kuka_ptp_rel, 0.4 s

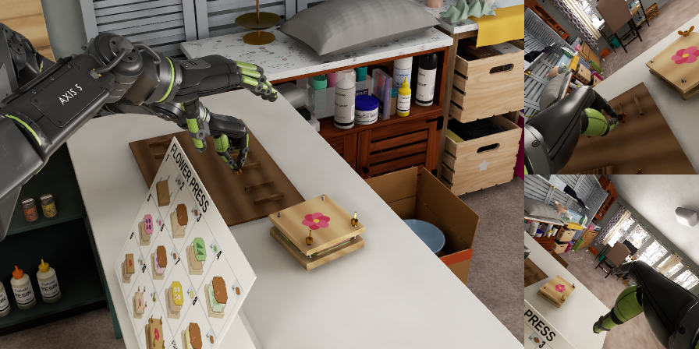R joints 139 58 -114 129 73 -43 56, 451 -118 417, 36 21 -91, 78 46 42, 96, tips 15 -12 123, 21 106 124, 4 107 125, -13 107 122, -28 105 102. L joints 27 47 -39 121 13 -90 67, 474 268 100, 11 6 -99, -92 -37 -13, 0, tips 15 -42 124, 17 -54 126, 6 -44 64, -10 -41 58, -21 -41 52. Torso joints 451. Base. Camera 410 -984 870, 8 84 -54, 99 -12 -4

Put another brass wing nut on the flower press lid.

R: PTP_REL {A1 0.08, A2 0.07, A3 0.03, A4 0.11, A5 0.01, A6 -0.06, A7 0.04}
L: PTP_REL {A1 10.30, A2 -6.46, A3 -2.88, A4 -15.70, A5 8.31, A6 13.59, A7 -17.91}
L: GRIP(0.5)
L: SET_thumb({thumb_x 1.8, thumb_y 0.2, thumb_z 0.3})
L: SET_middle({middle_x 0.0, middle_y -1.1, middle_z -1.5})
L: SET_ring({ring_x -0.9, ring_y -1.6, ring_z -1.4})
